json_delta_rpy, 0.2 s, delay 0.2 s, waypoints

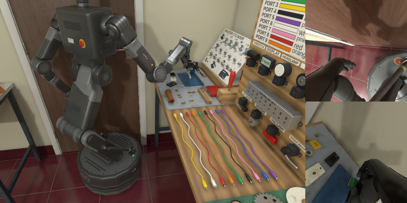R 507 -372 927, 22 -22 -95, 71 71 -1, 16, tips 17 25 107, 17 69 108, 6 44 73, -10 40 63, -21 39 57. L -70 258 531, -11 -55 -83, 5 -84 54, 96, tips 15 12 123, 21 -106 124, 4 -106 125, -13 -107 122, -28 -104 102. Base. Camera -747 -974 1484, 69 49 -54, 58 -82 0

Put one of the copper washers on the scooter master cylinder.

{"right": {"position": {"x": -0.1, "y": 0.0, "z": 27.0}, "rotation": {"roll": -0.2, "pitch": -0.8, "yaw": -0.2}, "thumb": {"thumb_x": 0.1, "thumb_y": 0.1, "thumb_z": 0.0}, "index": {"index_x": 0.0, "index_y": -1.0, "index_z": -1.0}, "middle": {"middle_x": 0.0, "middle_y": -0.1, "middle_z": 1.4}, "ring": {"ring_x": 0.0, "ring_y": 0.3, "ring_z": 3.0}, "little": {"little_x": 0.2, "little_y": 0.3, "little_z": 1.5}}, "left": {"position": {"x": 0.1, "y": -0.1, "z": 0.1}, "index": {"index_x": 0.0, "index_y": 0.1, "index_z": 0.0}, "middle": {"middle_x": 0.0, "middle_y": 0.1, "middle_z": 0.0}}, "base": {"forward": 0.3, "left": 0.0, "turn_left": 0.0}}
